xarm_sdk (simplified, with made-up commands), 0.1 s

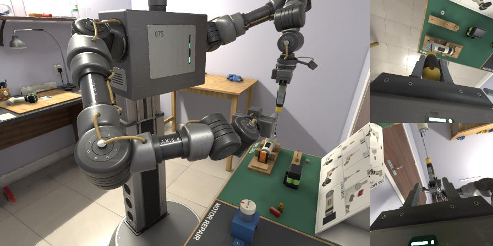R 442 95 1035, -21 98 -6, -98 -21 0, 54. L 409 301 1036, 1 1 -100, 30 -95 0, 32. Base. Camera 744 -547 1291, -65 65 -39, 70 71 1
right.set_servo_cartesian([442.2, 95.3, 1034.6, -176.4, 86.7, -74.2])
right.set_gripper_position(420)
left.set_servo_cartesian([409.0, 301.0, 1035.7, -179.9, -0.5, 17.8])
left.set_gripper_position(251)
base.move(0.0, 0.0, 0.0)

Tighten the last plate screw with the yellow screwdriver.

right.set_servo_cartesian([442.3, 95.2, 1034.1, -176.9, 86.7, -74.7])
left.set_servo_cartesian([407.4, 300.9, 1033.5, -179.9, -0.2, -12.2])
left.set_gripper_position(175)
